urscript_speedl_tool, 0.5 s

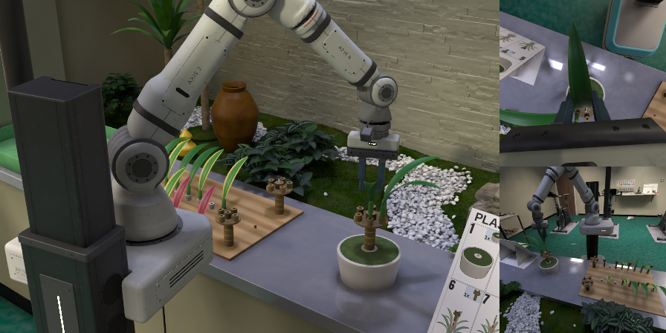R 262 706 1448, -3 99 -10, -96 0 27, 28. Base. Camera 999, -1 41 91, 100 2 0

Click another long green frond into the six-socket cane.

speedl(in_tool([-0.003, 0.001, 0.025, 0.00, 0.02, 0.00]), a=5)
rq_move(255)
set_base([0.000, 0.000, 0.000])
